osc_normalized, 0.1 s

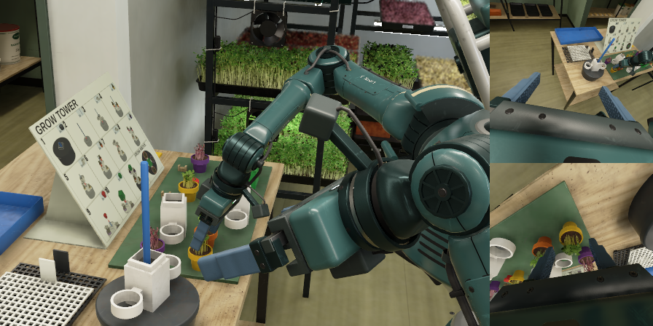R 441 -321 87, 32 -15 -94, 43 90 0, 64. L 384 271 439, 63 -54 -56, -66 -75 0, 110. Base. Camera 424 759 737, -5 -91 -41, -100 3 4

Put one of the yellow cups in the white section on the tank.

[0.006, -0.002, -0.041, 0.000, 0.000, 0.000, -0.16, 0.000, 0.000, 0.000, 0.000, 0.000, 0.000, -1.00, 0.000, 0.000, 0.000]
